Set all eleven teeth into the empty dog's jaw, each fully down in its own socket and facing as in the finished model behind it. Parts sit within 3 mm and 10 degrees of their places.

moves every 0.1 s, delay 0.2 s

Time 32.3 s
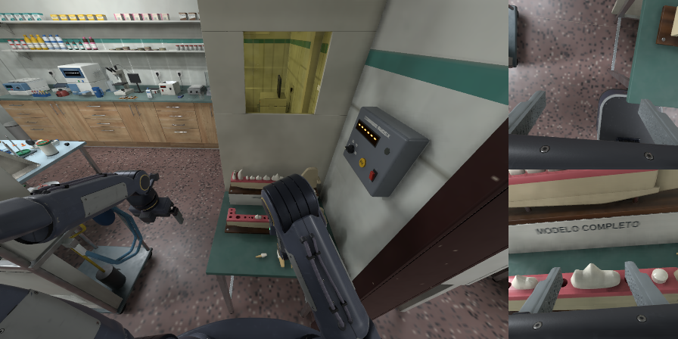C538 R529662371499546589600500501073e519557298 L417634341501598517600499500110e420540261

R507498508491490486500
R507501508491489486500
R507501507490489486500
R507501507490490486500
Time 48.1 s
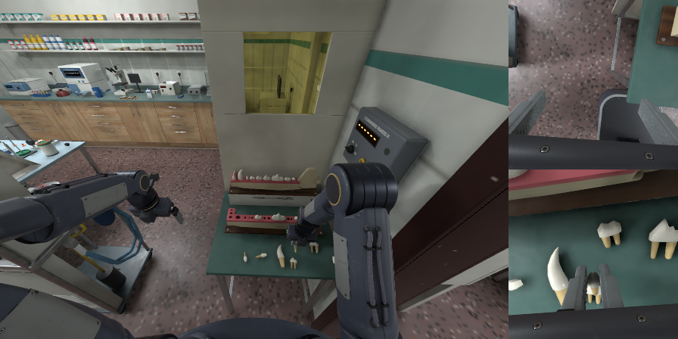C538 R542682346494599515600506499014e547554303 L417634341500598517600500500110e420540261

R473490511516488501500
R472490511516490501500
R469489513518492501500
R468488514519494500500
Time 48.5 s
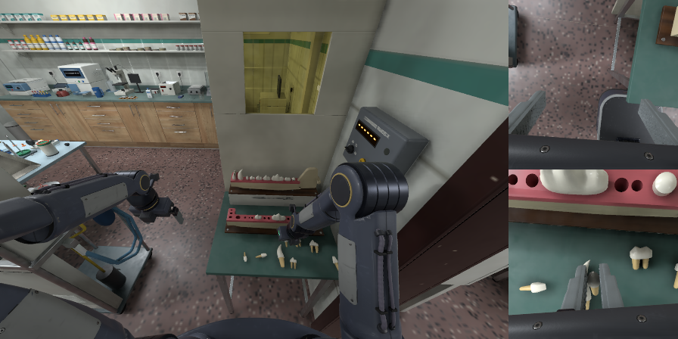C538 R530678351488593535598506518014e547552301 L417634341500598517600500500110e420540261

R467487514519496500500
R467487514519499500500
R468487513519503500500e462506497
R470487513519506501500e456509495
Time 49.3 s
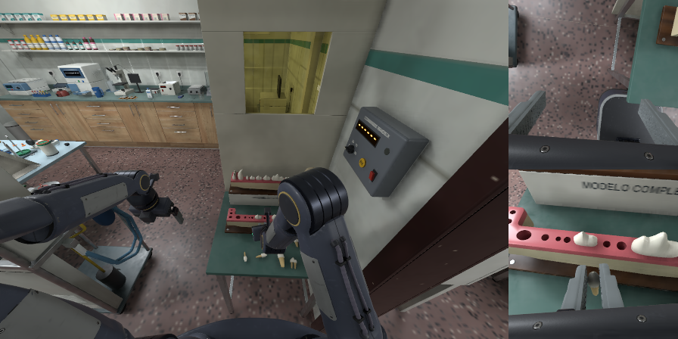C538 R505668363492563577599496514014e518556296 L417634341500598517600500500110e420540261

R477488510516513501500
R477488510516512501500
R477489512515512502500
R479492514515511502500
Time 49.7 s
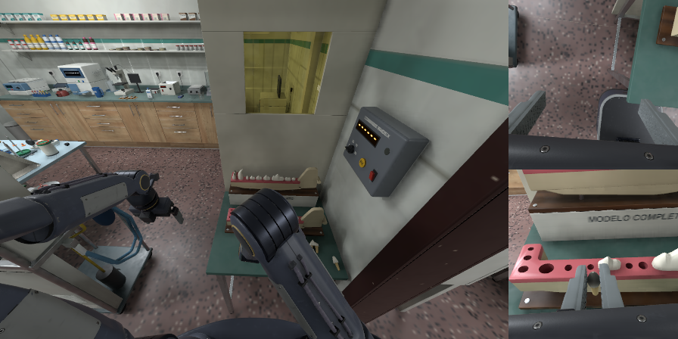C538 R495664367505545589600497496014e499564289 L417634341500598517600500500110e420540261

R485498518511508501500
R493504520506505500500
R498504515
hold
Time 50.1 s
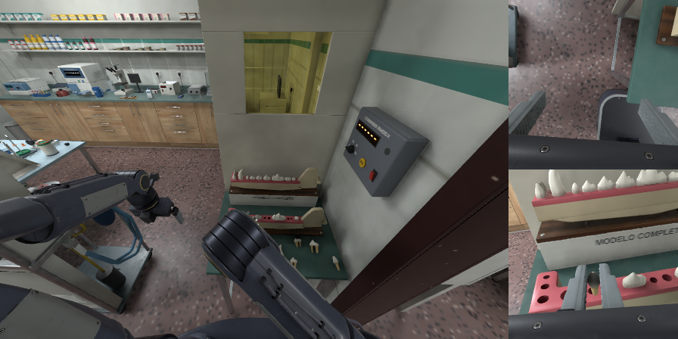C538 R489663375516530594599500483014e490574288 L417634341501598517600500500110e420540261

hold
hold
R501506498
R501512498500500501500
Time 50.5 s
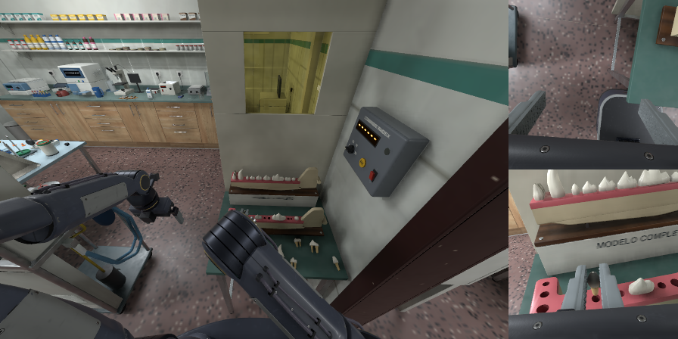C538 R488663376517530594598500483014e490575289 L417634341501598517600500500110e420540261

R501516499
R501515499
R501515499
R500510499499500500514
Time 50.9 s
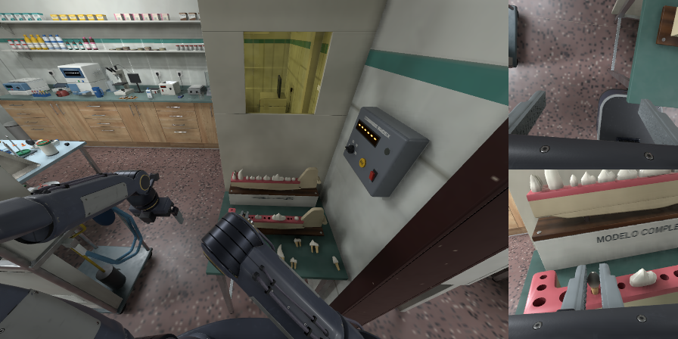C538 R488669376516530594598501483014e488580291 L417634341501598517600500500110e420540261

R500506498499500500507
hold
hold
hold
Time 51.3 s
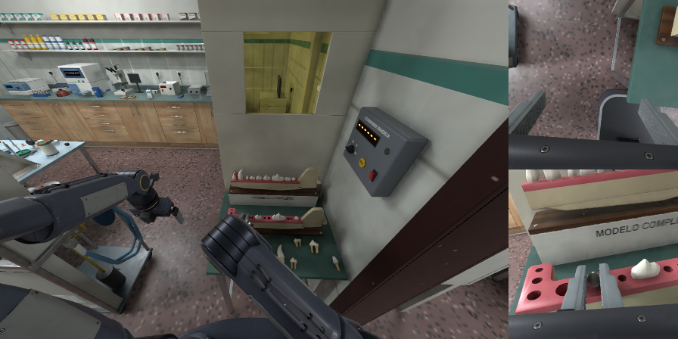C538 R488672377517530594598501482016e487582292 L417634341501598517600500500110e420540261

hold
hold
hold
R500491490 L511506498500499500460
R501484481499499500500 L522514497500499500460
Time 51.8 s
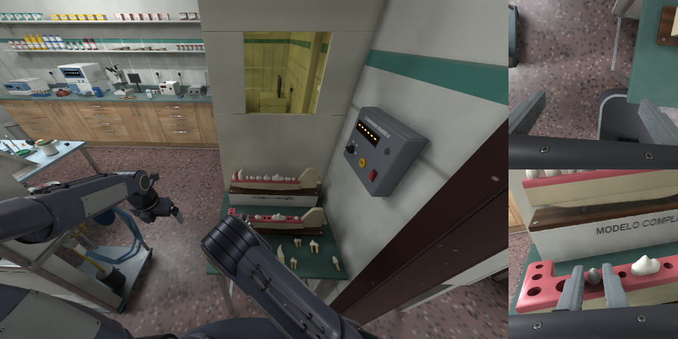C538 R488672376516531594598500483021e487582292 L417634341501598517600500500110e420540261

R515483476495498501500 L534523495500498501460
R534487478489498501500 L540528494500497501500
R547491481485498501500 L544530494500497500460
R551492482483498501500 L546531494499497499460
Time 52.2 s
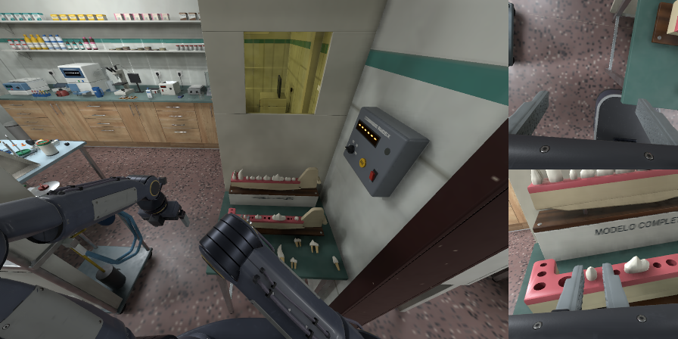C538 R492667369514535592599500484021e493571289 L427641340499599517600500502089e422540266

R553493481483498502500 L545531494499497500460
R553493480482497502500 L544531494500497500460
R554493480482497502500 L545531494500497500500
R554493480482497501500 L545531494
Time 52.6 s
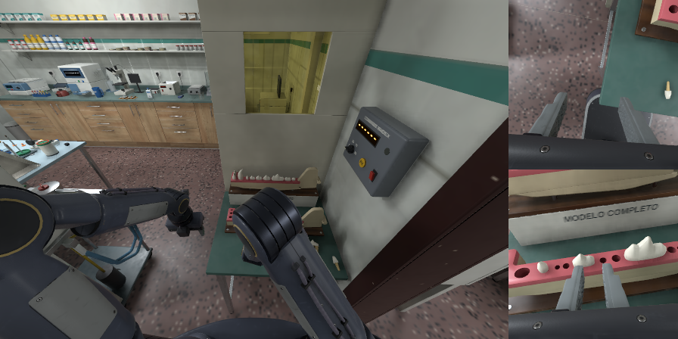C538 R512664362511556582599499488021e514554290 L445654338498599516600501506046e428542277

R553493480483497501500 L544531494500497500500
R553492480483497501500 L544531493500497499500
R552492481483497502500 L544530494500497499500
R552491480482497502500 L544531494499497500500
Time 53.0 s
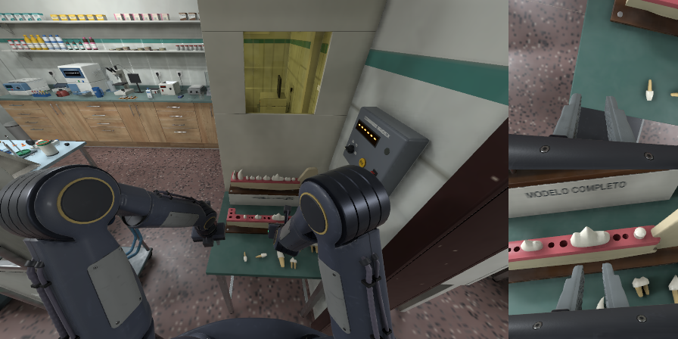C538 R533661354506575566600498493021e538543286 L462667336498599515599501511028e442545291

R552491480482498501500 L543531494499497500500
R550492480483498501500 L542530494500497500500
R540493484487498501500 L533524495
R530495488490498500500 L525517497500499499500
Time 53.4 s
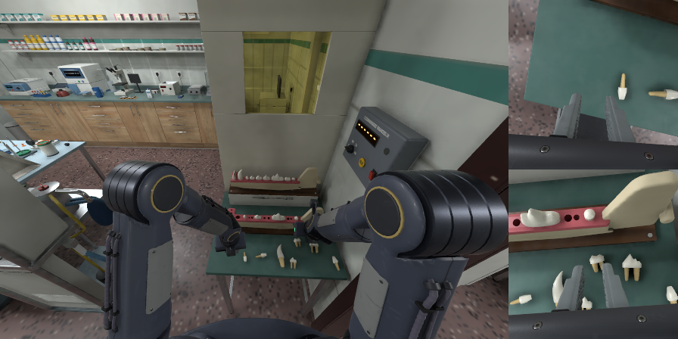C538 R554658346501589545600500498021e549539277 L480680334497599514599501515028e463552300

R515496493 L512509498
R505498498498500499500 L504503499
hold
L499499499500500500500
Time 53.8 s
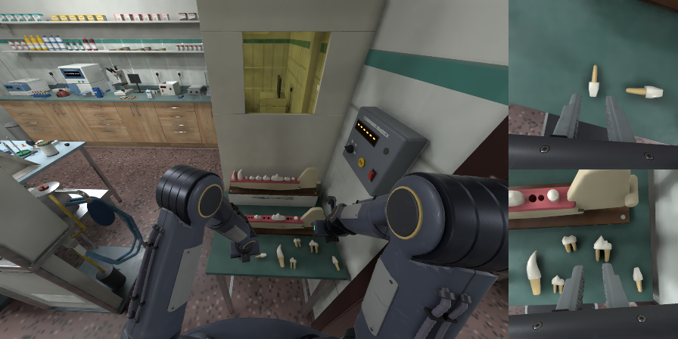C538 R565656342500594535600500500021e552538276 L489687333497599514599500517028e470556302

R499499499500500500500
hold
hold
hold
R498499500
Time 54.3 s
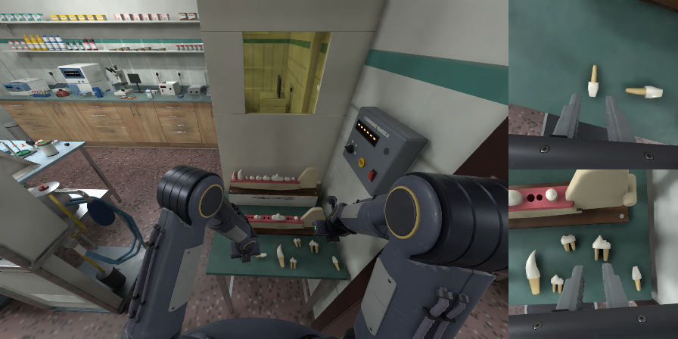C538 R565656342500594534600500500021e552538276 L489687333497599514599500517028e470556302

L498499499
hold
R499499499
hold
hold
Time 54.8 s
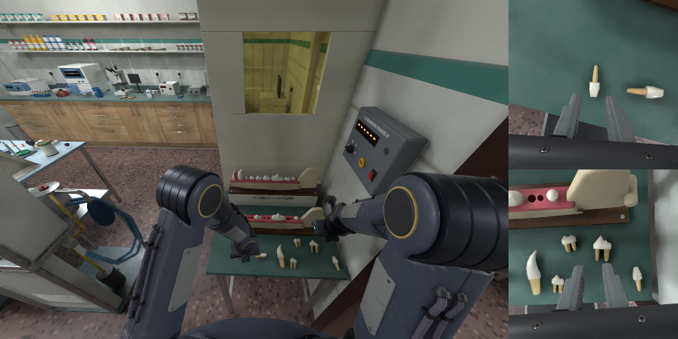C538 R564656342500594534600500500021e551538276 L488687333497599514599500517028e470556302

L500511501
L500522502500499499500
L499526502
L499519502
L500510501
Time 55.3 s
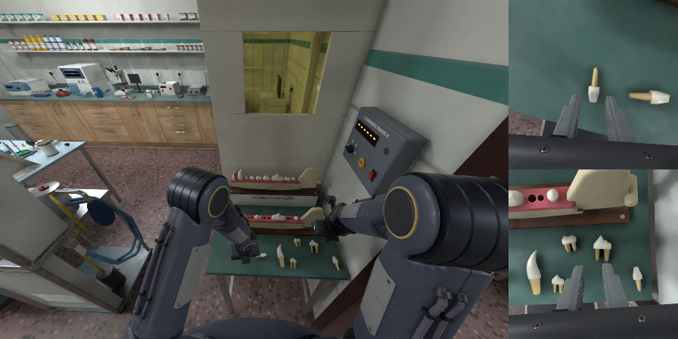C538 R564656342500594534600500500021e551538276 L488694334498599514598500517028e474561306

L500503500
hold
L499499499500500500482
hold
hold
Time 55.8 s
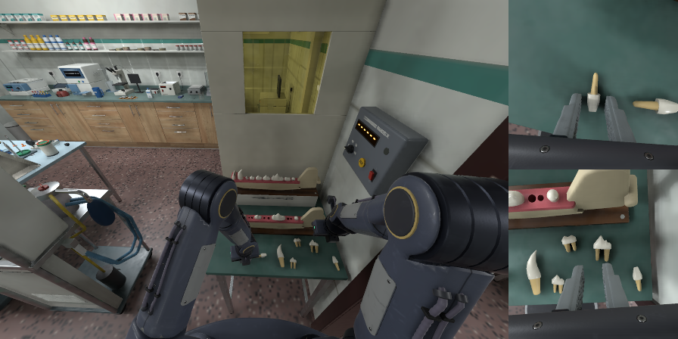C538 R564656342500594534600500500021e551538276 L488696334498599514598500517028e476563307

L500500499
hold
hold
hold
hold
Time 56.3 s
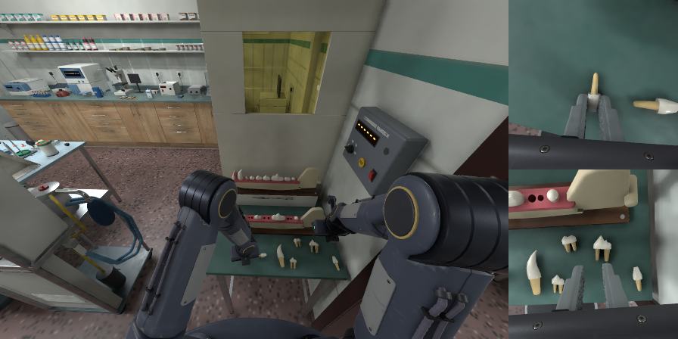C538 R564656342500594534600500500021e551538276 L489696334498599514598500517013e476563307

L500486498
L499472498500499499500
R499499499 L498459501497497496500
L496457504494494494500
L494466509492491491500
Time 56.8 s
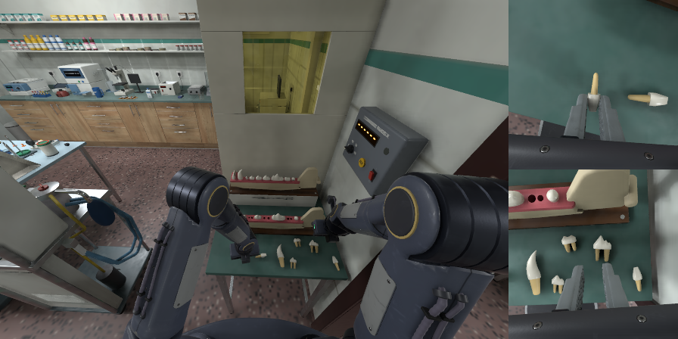C538 R564656342500594534600500500021e551538276 L488687334500599512598498519013e467557304

L494480512490490489500
L493489514489489488500
L493492514489489488500
L494493514490489488500
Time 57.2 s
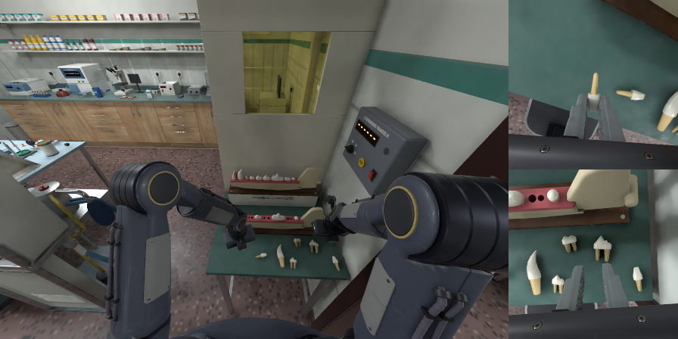C538 R564656342500594534600500500021e551538276 L486677339513599500593488533013e445556306

L494493515490489487500
L495494514490489488500
L494493515490488488500
L494493515490488488500
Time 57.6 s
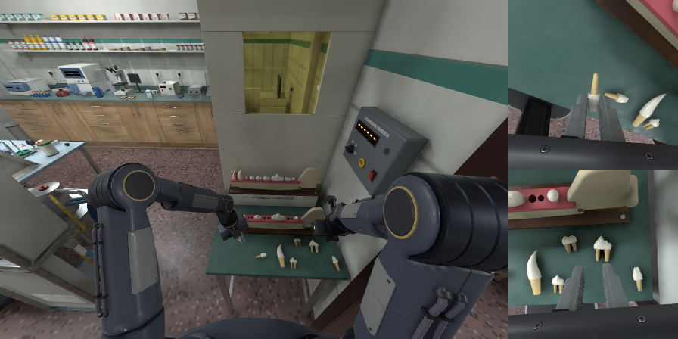C538 R564656342500594534600500500021e551538276 L484674345530595489584479550013e431562309

L494493515490489487500
L494492514490489488500
L494492515490489488500e477521506
L495492515490489488500
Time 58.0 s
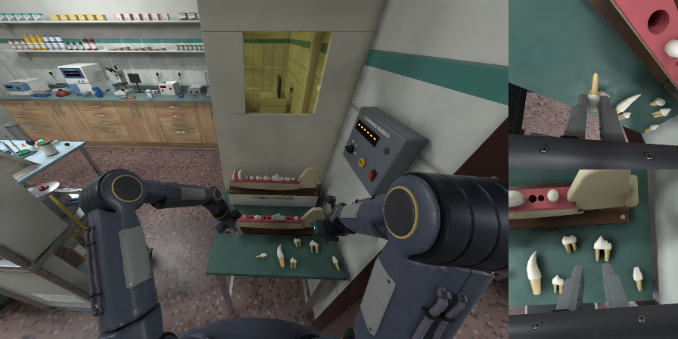C538 R564656342500594534600500500021e552538276 L481671351549586483570474566013e421569312

L494492515489489488500
L494492515490489488500
L494492516490489488500
L494492516490489488500
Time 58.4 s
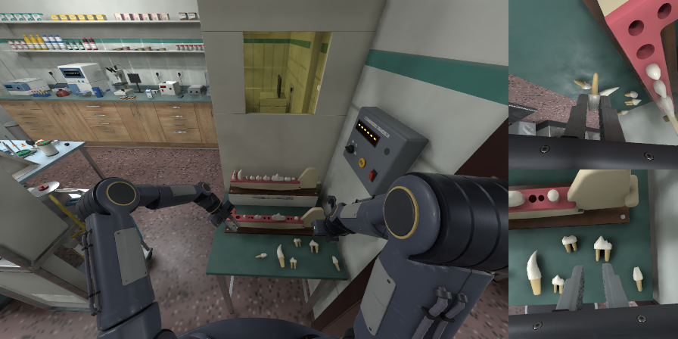C538 R564656342500594534600500500021e552538276 L479668358565573480554474580013e414577314

L494492516490489488500
L494492516490489488500
L494491517490489488500
L494491517490489488500
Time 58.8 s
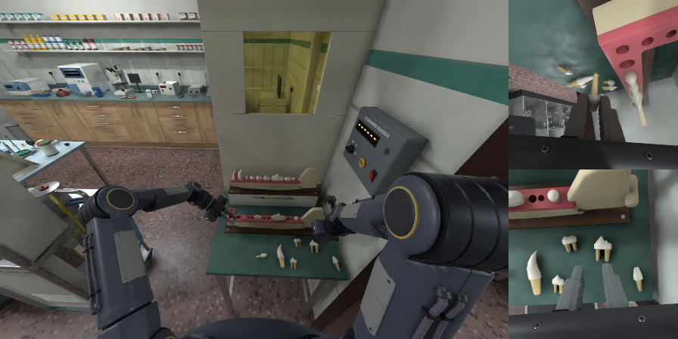C538 R564656342500594534600500500021e552538276 L476665365580558482536479591013e408585315

L494491517490489488500
L494491517490489488500
L493491518490488488500
L493494521489488488500
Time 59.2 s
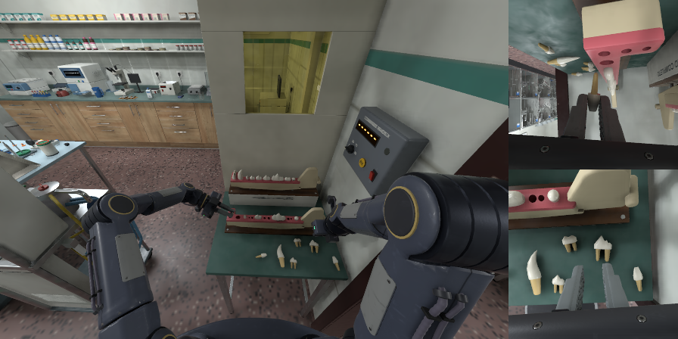C538 R564656342500594534600500500021e552538276 L474661373590541488519488597013e405593316

L493498524490489489500
L496505524493493492500
L498510521
L501508513499499499500
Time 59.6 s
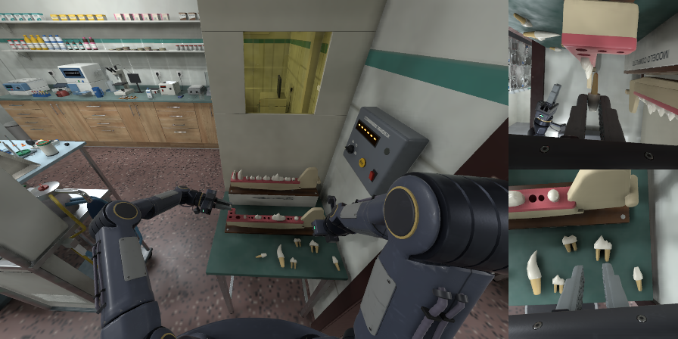C538 R564656342500594534600500500021e552538276 L471661382597526496504499600013e404603319

L501503504
hold
hold
hold
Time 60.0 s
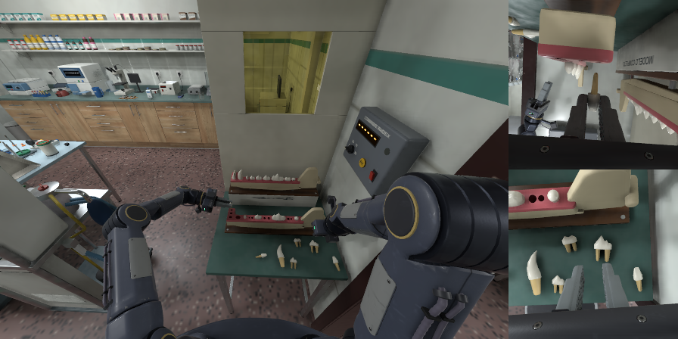C538 R564656342500594534600500500021e552538276 L471663386597525497503500600013e406608321

hold
L501499500
hold
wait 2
L501505499501500500500
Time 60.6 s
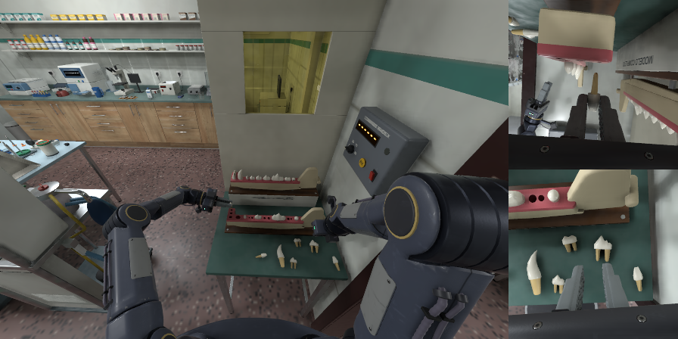C538 R564656342500594534600500500021e552538276 L471663386597525497503500600013e406608321

L502511499
L501516500
L500516500
L500515499
L500512499500500500514
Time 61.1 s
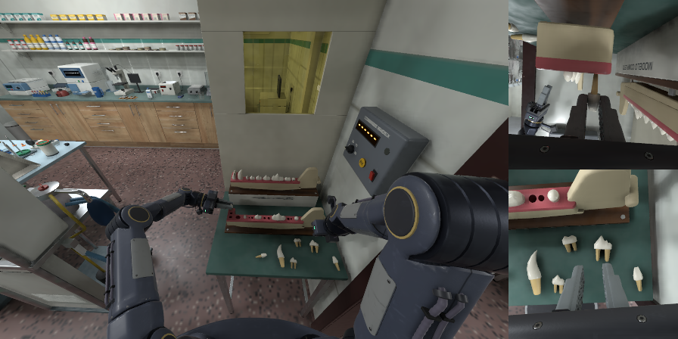C538 R564656342500594534600500500021e552538276 L471668386597525497503499600013e407612322

L500506499500500500507
L501501499
hold
hold
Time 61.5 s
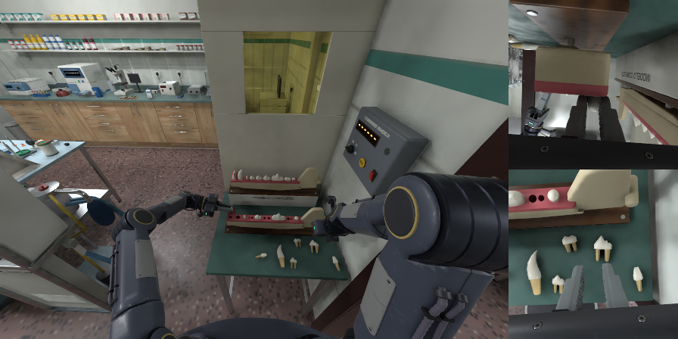C538 R564656342500594534600500500021e552538276 L471672386597525497503500600026e407615322

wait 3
R500500499
R497501499499500501500
R493503499497499502500e502502506
R488505499495498502500e504503508
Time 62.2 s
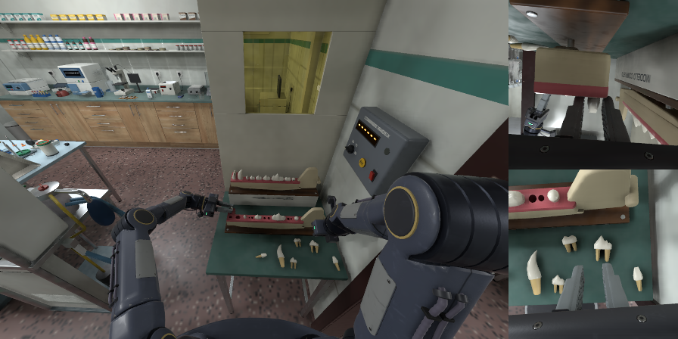C538 R564656342500594534600500500021e551539276 L471672386597525497503500600020e407615322

R484507498493497503500e506504511
R480509497491497504500e508506513
R479509496489497503500e510507515
R480509496489498502500e512508516
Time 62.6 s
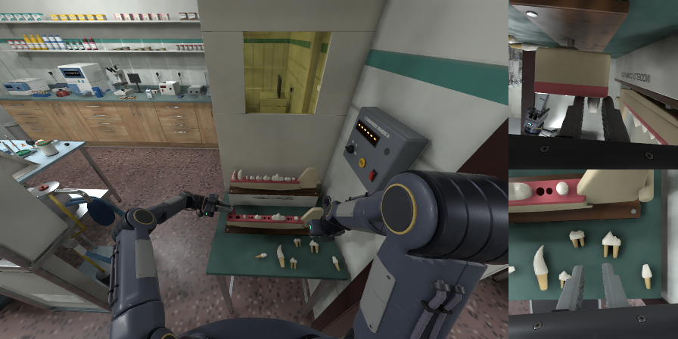C538 R559659341495596526600504503021e554540280 L471672386597525497503500600020e407615322

R482506497489499501500e514508516
R485505498490500500500e516509515
R488503500491500499500e516510515
R491501502493501498500e516510514
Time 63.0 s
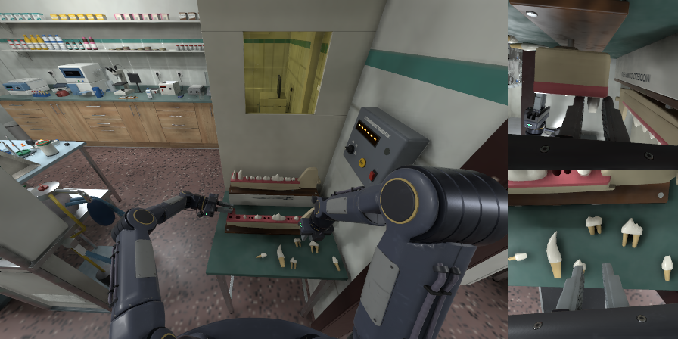C538 R550662340493599510600507505021e559543286 L471672386597525497503500600020e407615322

R494498504495502497500e516509512
R497497505497502496500e515509510
R499497506498502497500e512508508
R500497505499502498500e509507506
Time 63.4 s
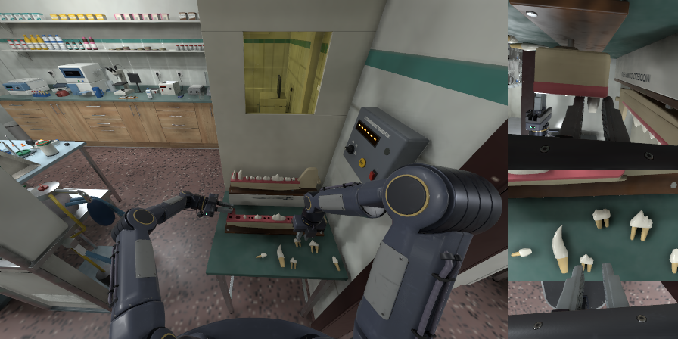C538 R547663342497600501600503502021e565547290 L471672386597525497503500600020e407615322

R500497503500502498500e506504504
R500498501500501499500
hold
hold
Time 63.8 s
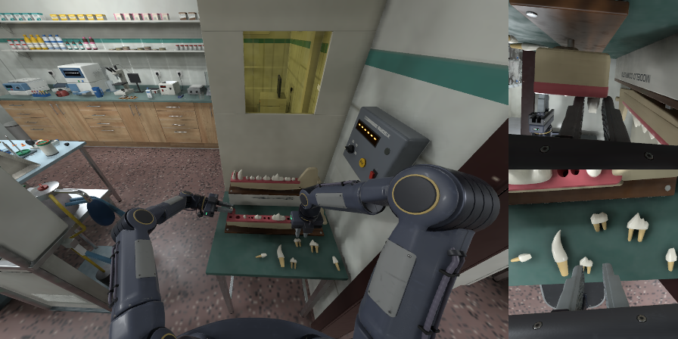C538 R547662344500600500600500500021e568548292 L471672386597525497503500600020e407615322

hold
hold
hold
R501500498
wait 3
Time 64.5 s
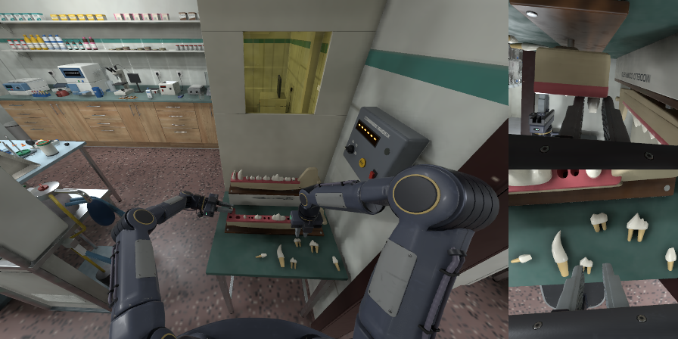C538 R547662344500600500600500500021e568548292 L471672386597525497503500600020e407615322

R503513502503498500518 L490492499
R506528505507495500500 L483485499500500501500
R509542507510493501500 L489482495498500507500
R511548509512492501500 L505484489496501513516
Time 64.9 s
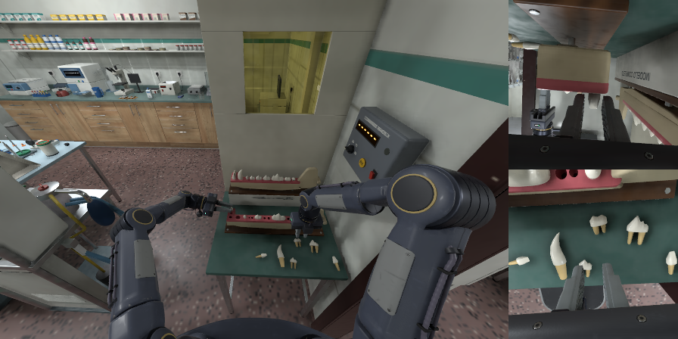C538 R548667345500600504600500503021e568550294 L468669386597525497503500600020e406613321

R510544508512493501500 L516485486496501517500
R508533506509494501500 L519488485495501519500
R504517503505497500500 L519488485495501520500
L519488485495501519500
